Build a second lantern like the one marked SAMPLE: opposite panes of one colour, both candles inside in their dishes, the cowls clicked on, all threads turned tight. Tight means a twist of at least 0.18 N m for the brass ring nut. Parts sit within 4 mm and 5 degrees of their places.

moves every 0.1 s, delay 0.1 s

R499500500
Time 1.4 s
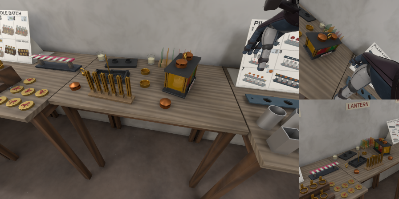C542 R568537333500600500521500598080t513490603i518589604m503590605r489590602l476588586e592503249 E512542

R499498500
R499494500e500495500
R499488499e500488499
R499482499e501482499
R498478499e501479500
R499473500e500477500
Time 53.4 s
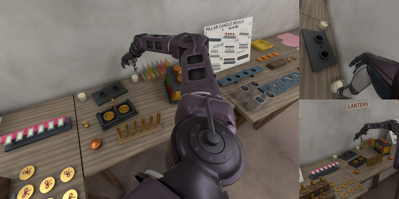C550 R471615405508599510412502547042t512502604i513577605m505537562r492534555l482533550e530553342 E444550

R508532521502519501500e475514501
R504518512502511500500
hold
R500501499
hold
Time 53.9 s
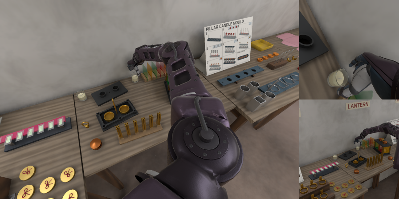C550 R475628414509599510429500570042t512502604i513577605m505537562r492534555l482533550e521558343 E444550

hold
hold
hold
R500499497
hold
hold
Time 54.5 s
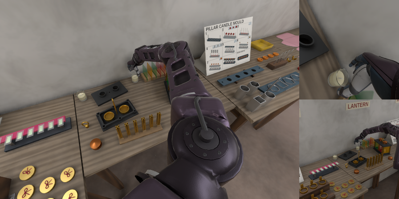C550 R475629414510599510428500570042t512502604i513577605m505537562r492534555l482533550e521558343 E444550

R499499498
hold
hold
R500505498t500505500i500494500
R500511498
R500514498t500505500i500494500
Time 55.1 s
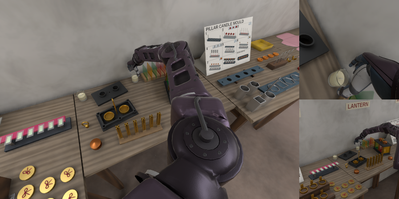C550 R475629414510599510428500570041t512503604i513576605m505537562r492534555l482533550e521559343 E444550

R500511498t500504500i500494500
R500506498t500504500i500494500
Ri500495500
Rt501504500i500495500
Rt501504500i500495500
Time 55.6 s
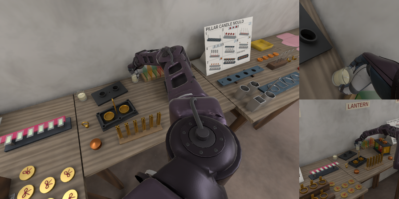C550 R475634414510599510428500570029t512510604i513566605m505537562r492534555l482533550e519562342 E444550

Rt500501500i500499500
Rt500507499i500493499m500500499r500500499l500500499
Rt501515498i502486497m500500497r500500497l501500498
Rt501519497i502482496
Rm500500497l501500498
Rt501519497i502482496m500500497r500500498l501500498
R500493498r500500498
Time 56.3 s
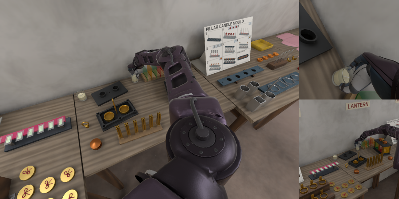C550 R475634414510599510428500570025t512512604i513563605m505537559r492534553l483533548e519562342 E444550

R500487496m500500497r500500498l500500498
R497482481r500500498l500500498
R495480462e535475499
R493479447m500500498r500500498l500501498
R492480442
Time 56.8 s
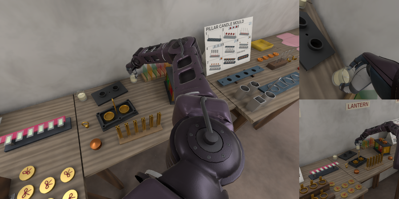C550 R474628405510599510428500570025t512512604i513563605m505537555r492534550l482533545e527555342 E444550

R490483441
R490487440t502519497m500501499r500501499l500501499
R490492439
R490496438
R490502439
